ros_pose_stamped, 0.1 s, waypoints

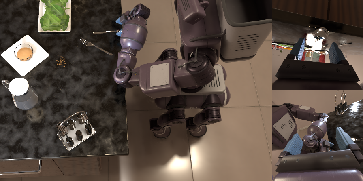R 448 -244 1160, -3 100 -7, 98 1 -21, 94. L 456 -161 926, 62 0 -79, -1 100 0, 69. Camera 528 898 2514, -8 -40 -91, -100 6 6
right_pose: {position: {x: 0.4477, y: -0.2443, z: 1.1596}, orientation: {x: -0.562, y: -0.468, z: -0.422, w: 0.536}}
right_gripper: {position: 0.0940}
left_pose: {position: {x: 0.4557, y: -0.1614, z: 0.9262}, orientation: {x: -0.005, y: 0.946, z: 0.000, w: 0.325}}
left_gripper: {position: 0.0685}

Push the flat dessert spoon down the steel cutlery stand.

right_pose: {position: {x: 0.4478, y: -0.2442, z: 1.1597}, orientation: {x: -0.562, y: -0.468, z: -0.422, w: 0.536}}
left_pose: {position: {x: 0.4560, y: -0.1613, z: 0.9182}, orientation: {x: -0.005, y: 0.946, z: -0.001, w: 0.325}}
